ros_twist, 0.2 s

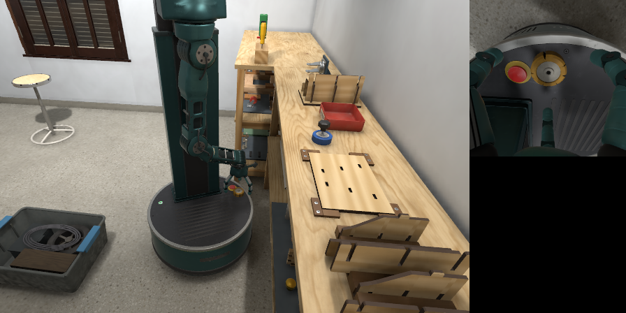R -28 208 295, 0 0 -100, 90 -43 0, 125, tips 0 -73 153, 60 35 152, -61 35 153. Base. Camera 1006 -196 1244, -78 28 -56, 33 95 3

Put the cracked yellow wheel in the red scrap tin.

twist: {linear: {x: -0.001, y: 0.004, z: -0.008}, angular: {x: 0.00, y: 0.00, z: -0.08}}
gripper: {position: 0.118}
thumb: {thumb_x: 0.000, thumb_y: 0.012, thumb_z: 0.000}
index: {index_x: -0.012, index_y: -0.007, index_z: 0.000}
middle: {middle_x: 0.012, middle_y: -0.007, middle_z: 0.000}
cmd_vel: {linear: {x: 0.000, y: 0.000}, angular: {z: 0.00}}
